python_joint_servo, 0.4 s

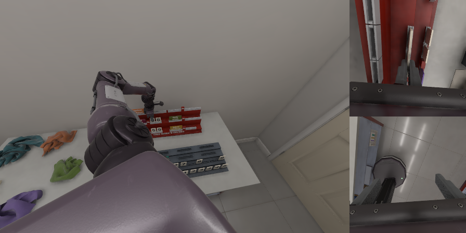R joints -20 125 24 122 -71 28 140, 398 -319 444, 0 0 -100, 0 -100 0, 110. L joints 40 86 -79 61 -53 15 -136, 284 684 158, 0 0 -100, -43 -90 0, 3. Torso joints 928. Base. Head 57 46. Camera 98 69 839, 37 58 -73, 84 -55 0
right.servo_j([-0.343, 2.185, 0.413, 2.121, -1.243, 0.482, 2.436])
right.gripper.move(0.110)
left.servo_j([0.690, 1.505, -1.379, 1.063, -0.926, 0.261, -2.377])
left.gripper.move(0.003)
torso.move(0.928)
base.move(0.000, 0.000, 0.000)
head.move(0.994, 0.811)

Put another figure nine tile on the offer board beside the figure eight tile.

right.servo_j([-0.344, 2.186, 0.414, 2.121, -1.242, 0.483, 2.436])
left.servo_j([0.692, 1.500, -1.378, 1.055, -0.930, 0.262, -2.381])
left.gripper.move(0.024)
head.move(0.992, 0.811)
